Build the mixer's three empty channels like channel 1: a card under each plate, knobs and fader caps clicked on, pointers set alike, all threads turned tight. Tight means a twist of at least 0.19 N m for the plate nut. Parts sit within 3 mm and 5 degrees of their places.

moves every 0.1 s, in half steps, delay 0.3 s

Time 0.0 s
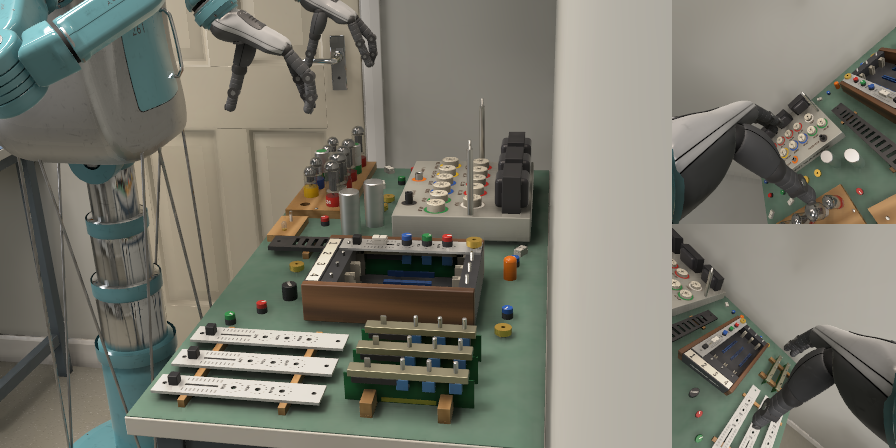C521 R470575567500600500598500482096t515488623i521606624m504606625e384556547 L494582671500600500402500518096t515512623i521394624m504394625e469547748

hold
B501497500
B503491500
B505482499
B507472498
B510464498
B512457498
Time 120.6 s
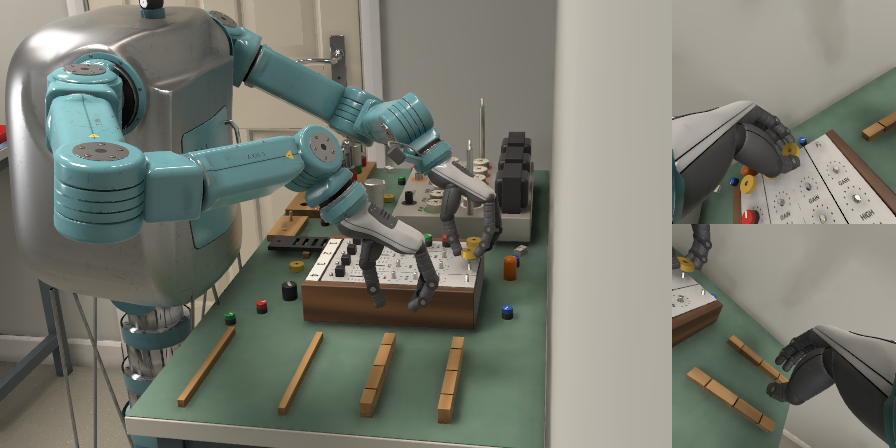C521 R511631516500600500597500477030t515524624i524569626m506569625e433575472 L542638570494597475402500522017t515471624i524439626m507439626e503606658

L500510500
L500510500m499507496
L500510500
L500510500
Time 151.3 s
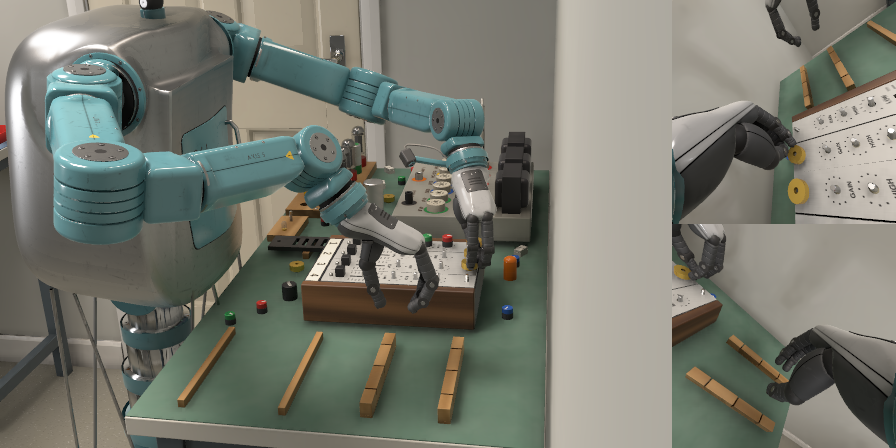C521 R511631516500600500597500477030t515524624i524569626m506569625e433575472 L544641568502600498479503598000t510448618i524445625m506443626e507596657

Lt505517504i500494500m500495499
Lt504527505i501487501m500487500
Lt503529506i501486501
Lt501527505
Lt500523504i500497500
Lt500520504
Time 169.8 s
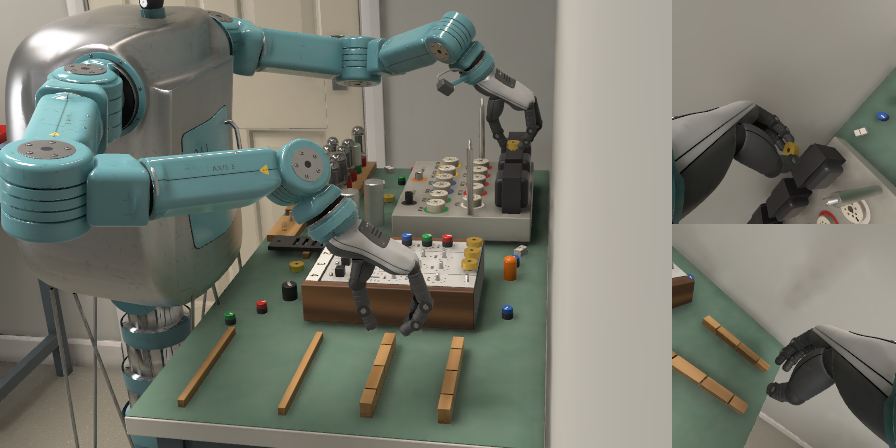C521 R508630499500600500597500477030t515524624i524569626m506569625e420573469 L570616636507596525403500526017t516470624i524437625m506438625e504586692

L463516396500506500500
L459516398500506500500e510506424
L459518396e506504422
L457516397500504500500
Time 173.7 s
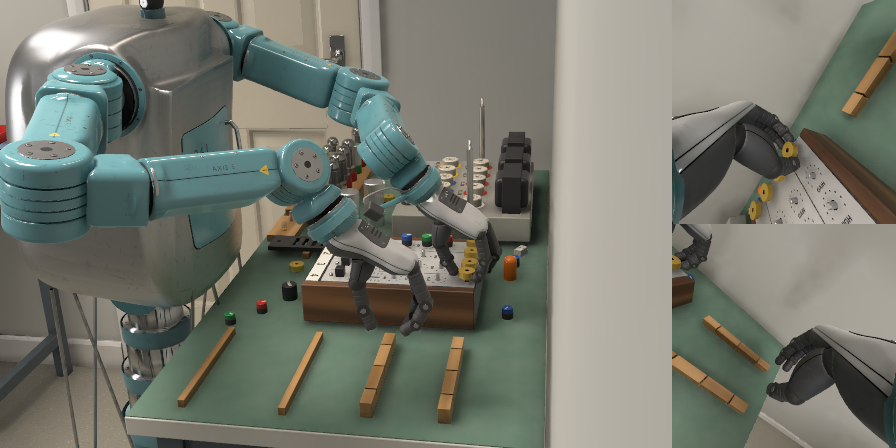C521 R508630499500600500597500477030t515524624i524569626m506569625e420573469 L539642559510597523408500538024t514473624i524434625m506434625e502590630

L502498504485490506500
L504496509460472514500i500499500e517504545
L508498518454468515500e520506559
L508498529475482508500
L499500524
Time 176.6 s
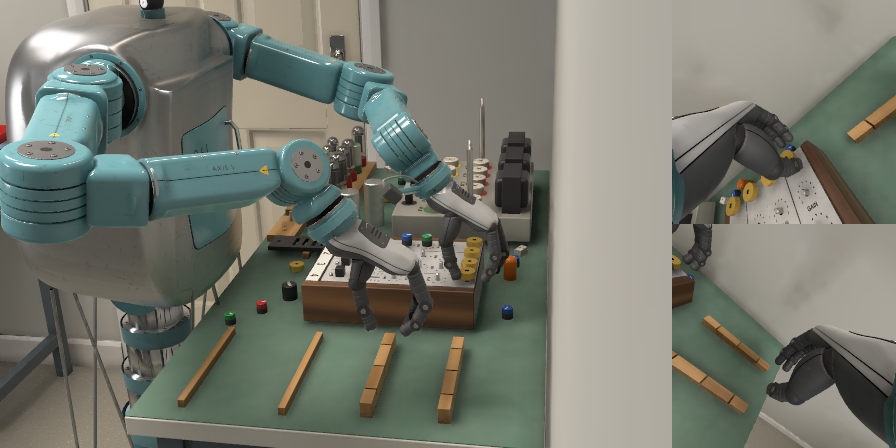C521 R508630499500600500597500477030t515524624i524569626m506569625e420573469 L541642557499600500403500522029t518476625i524432626m506432625e505589635

L474500500t499498500
L474500480
L480500463t501501500
L490502456i500505499
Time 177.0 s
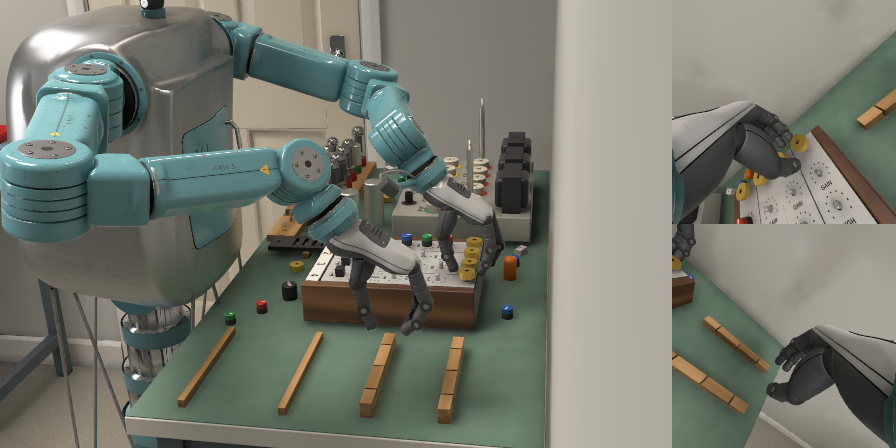C521 R508630499500600500597500477030t515524624i524569626m506569625e420573469 L540642564500600500402500522027t514474624i524432626m506432625e507590643

L503500460i499506499
L513500475
L523500499i499500500
L526500520i500499500
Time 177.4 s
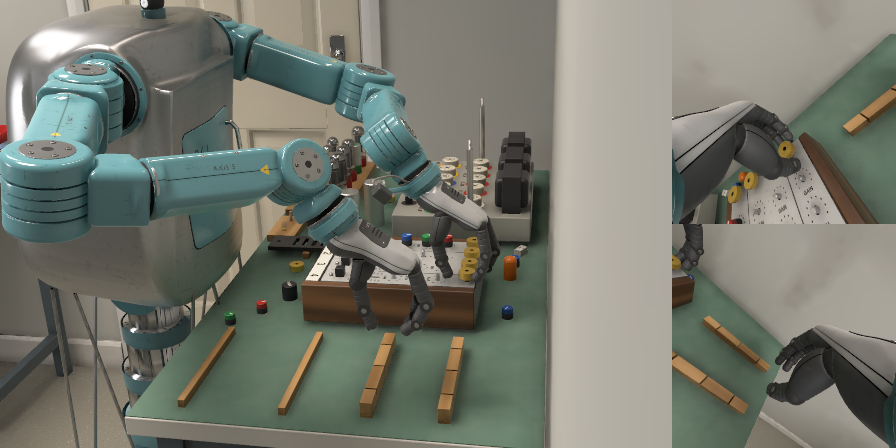C521 R508630499500600500597500477030t515524624i524569626m506569625e420573469 L538642557500600500402500521029t515474624i524432625m506429626e505590637

L519500535
L509500542t498498500e514496544
L497502540
L491500525t497495499
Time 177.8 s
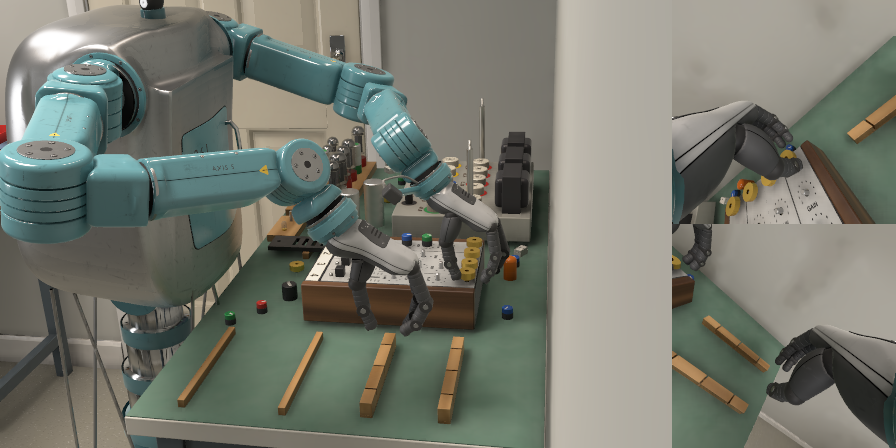C521 R508630499500600500597500477030t515524624i524569626m506569625e420573469 L541642557499600500403500522029t518477625i523432625m506432625e505590635

L491502510t500498499
hold
Lt501501500
hold
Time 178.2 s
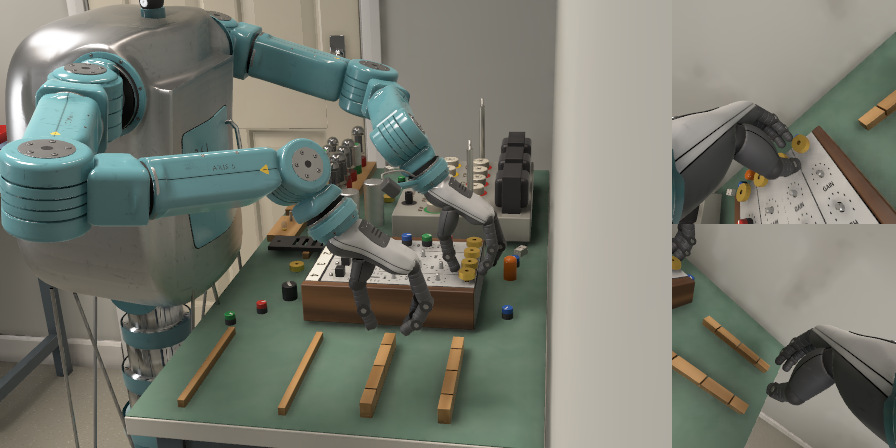C521 R508630499500600500597500477030t515524624i524569626m506569625e420572469 L541642564500600500402500522027t514474624i524432625m506432625e507589643

L492498497
L480498489
L476498478
L480500463
L490502456i500505499
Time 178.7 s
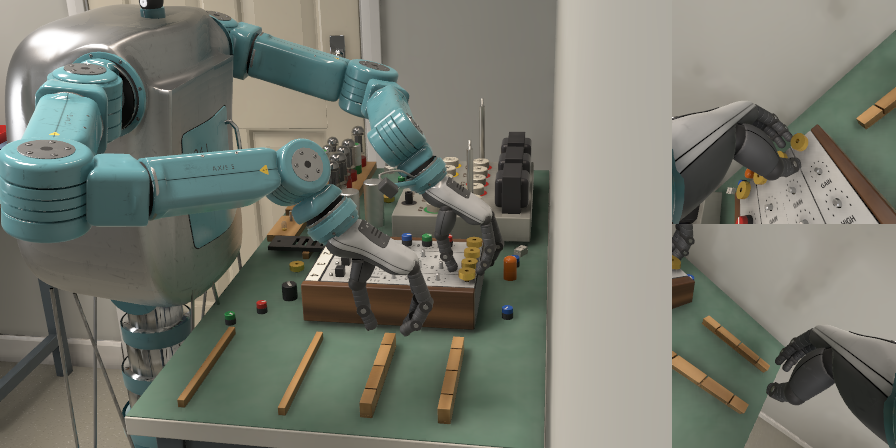C521 R508630499500600500597500477030t515524624i524569626m506569625e420572469 L540642564500600500402500522027t515474624i524432625m506432625e507590643

L503502460i500507499
L516500476i500503500
L528500499i500500501
L528500521i500499500
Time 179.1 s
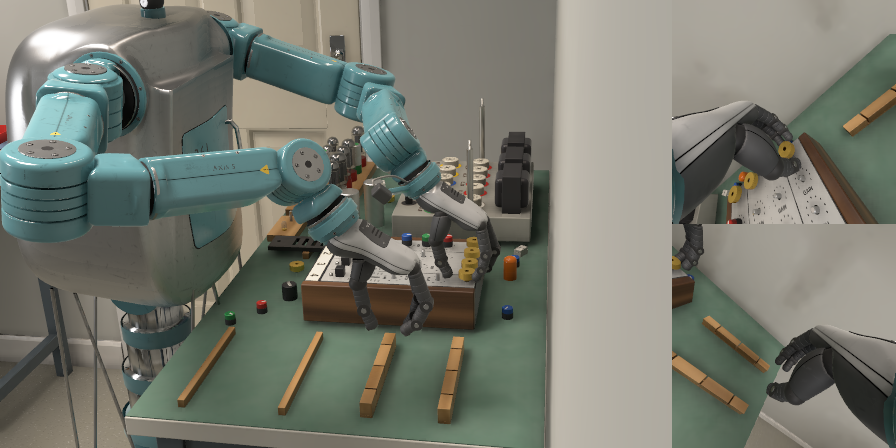C521 R508630499500600500597500477030t515524624i524569626m506569625e420572469 L538642557500600500402500521029t515474624i524432625m506429626e505590637

L519500535
L509500542
L496502543t494495499e513498542
L482502525t495493499
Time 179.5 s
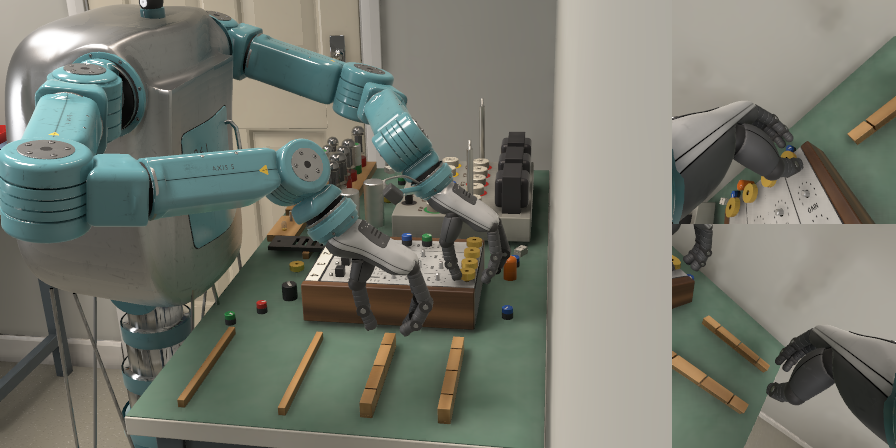C521 R508630499500600500597500477030t515524624i524569626m506569625e420572469 L542642557499600500403499522029t519477625i524433625m506432625e505589635

L472500501t499497500
L472500479t501500500
L478500464
L489502457
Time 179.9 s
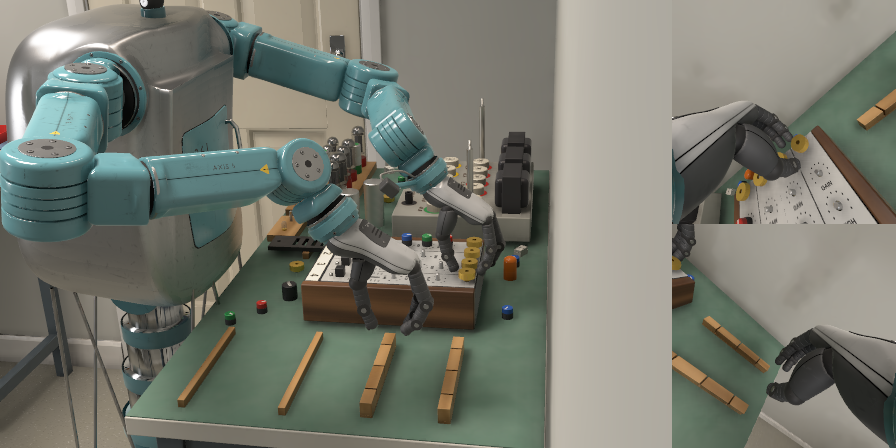C521 R508630499500600500597500477030t515524624i524569626m506569625e420572469 L540642564500600500402500522026t514474624i524433625m506432625e507589643

L503502460i500506499
L515500474
L527500497i500501500
L527500519
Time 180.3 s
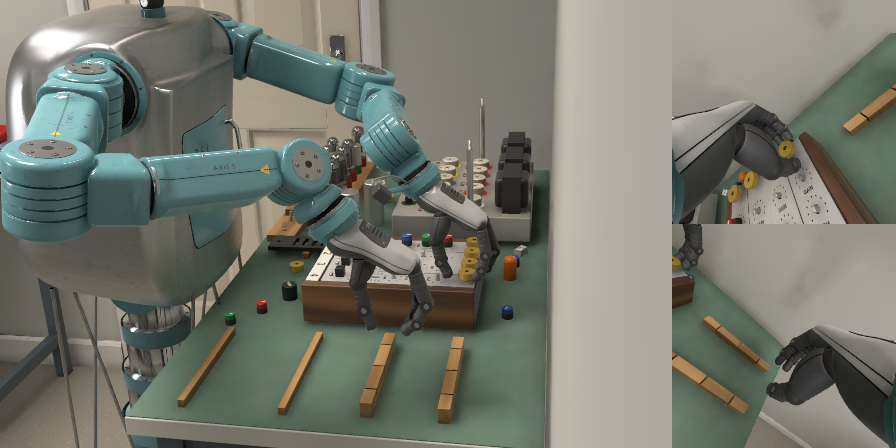C521 R508630499500600500597500477030t515524624i524569626m506569625e420572469 L538642558500600500402500521029t515474624i524431625m506429626e505590637

L521500535i500499500
L509500542
L496502543t495496499
L483502527t495493499e510498528
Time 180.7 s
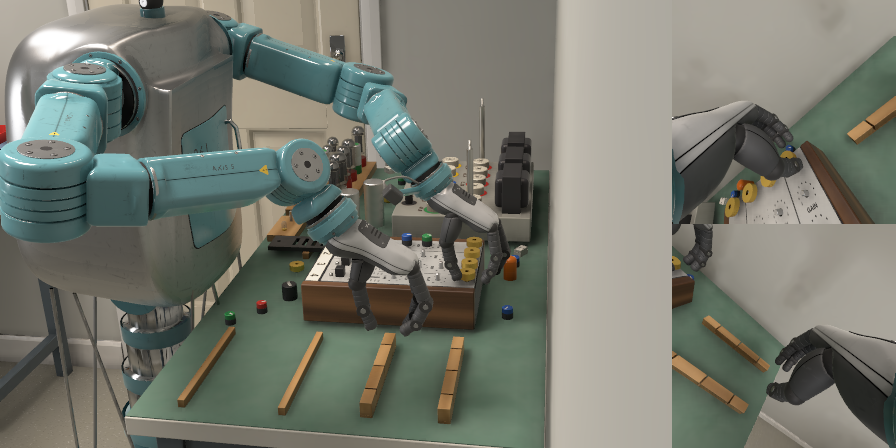C521 R508630499500600500597500477030t515524624i524569626m506569625e420572469 L542642557499600500403500522029t519477625i524433625m506432625e505589635

L470502502t499497500
L472500479t500499500
L480500463t501501500
L490500456i500505499
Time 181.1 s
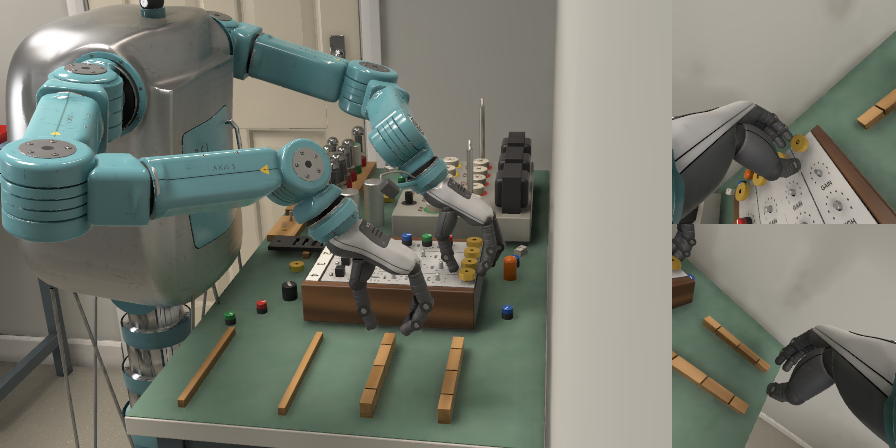C521 R508630499500600500597501477030t515524624i524569626m506569625e420573469 L540642564500600500402500522027t514474624i524432625m506432625e507590643

L503500460i500507499
L515500474i500503500
L527500497i500500501
L527500519
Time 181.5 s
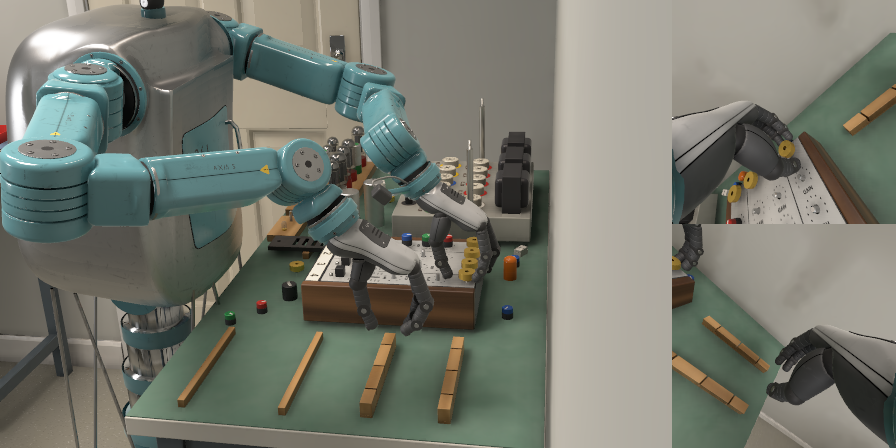C521 R508630499500600500597500477030t515524624i524569626m506569625e420573469 L538642558500600500402500521029t515474624i524432625m506429626e505590637

L521500535i500499500
L509500542
L496502543t495495500
L482502525t496493499
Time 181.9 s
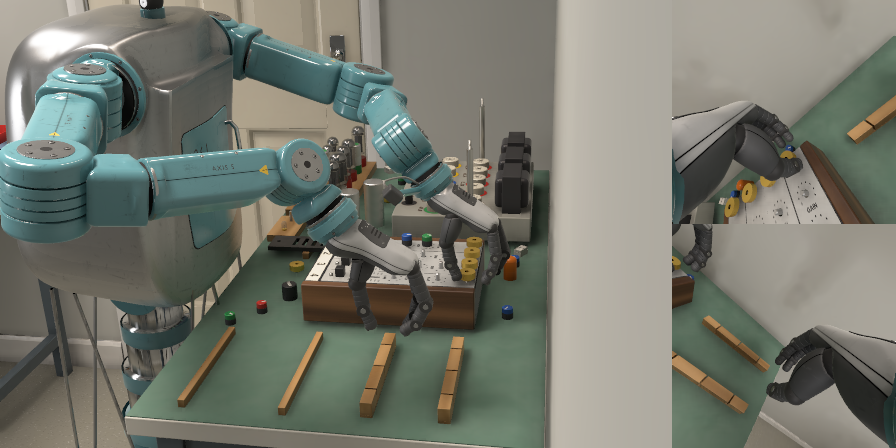C521 R508630499500600500597500477030t515524624i524569626m506569625e420573469 L542642557499600500403499522029t518477624i524432626m506432625e505589635

L470500502t499498500e502498506
L472500479
L480500463
L490500456i500505499
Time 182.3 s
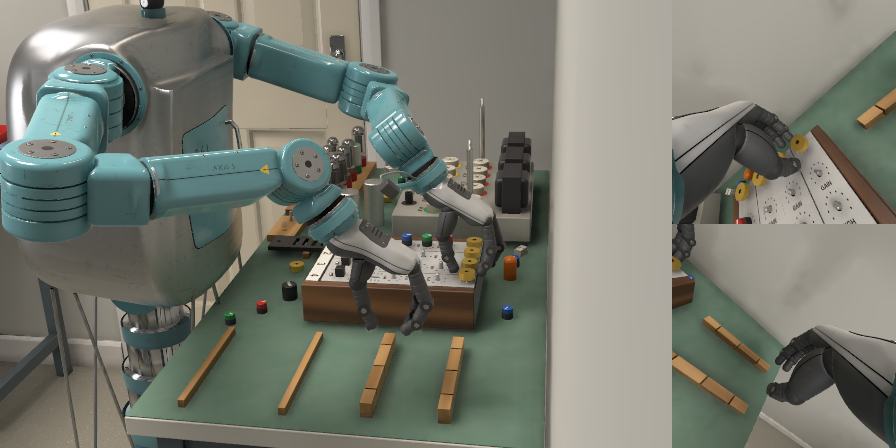C521 R508630499500600500597500477030t515524624i524569626m506569625e420573469 L540642564500600500402500522026t514474624i524432625m506432625e507591643

L503500460i500507499
L515500474i500503500
L527500497t501500500i499500500
L527500519i500499500
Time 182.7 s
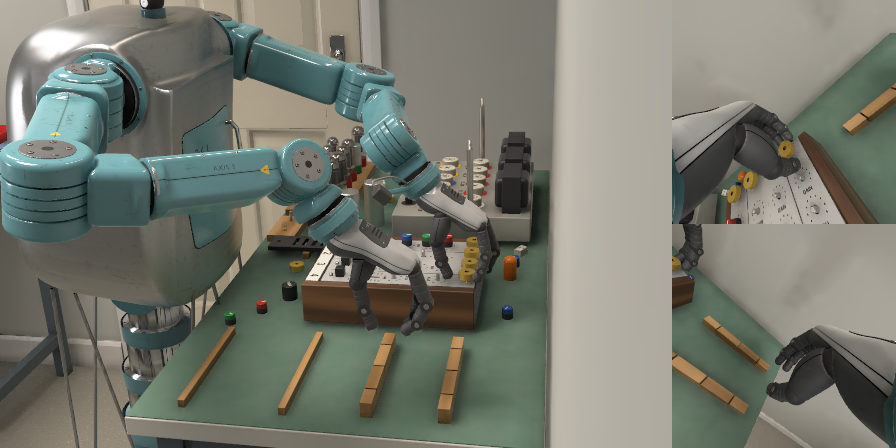C521 R508630499500600500597500477030t515524624i524569626m506569625e420573469 L538642558500600500402500521029t514474624i524432625m506429626e505590637

L519500535
L509502542
L498502542t495496499
L491502530t495494499e509498531
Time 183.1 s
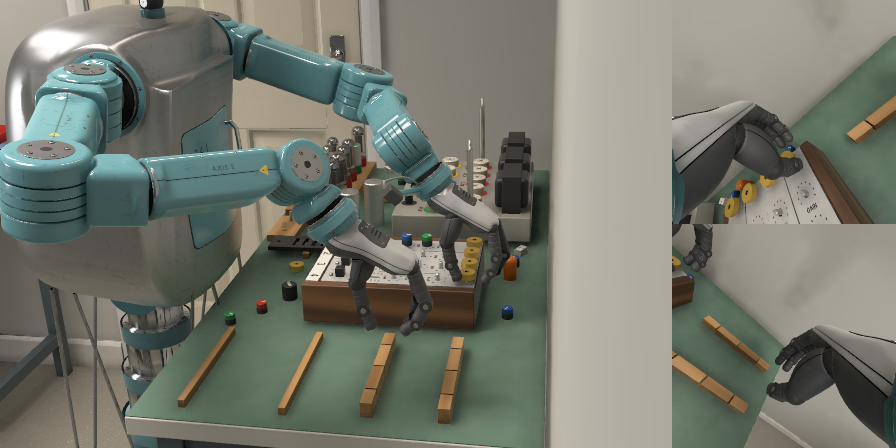C521 R508630499500600500597500477030t515524624i524569626m506569625e420573469 L542642557499600500403500522029t519476625i524433625m506432625e505589635

Lt498498499
Lt500499500
Lt501501500
L500500500
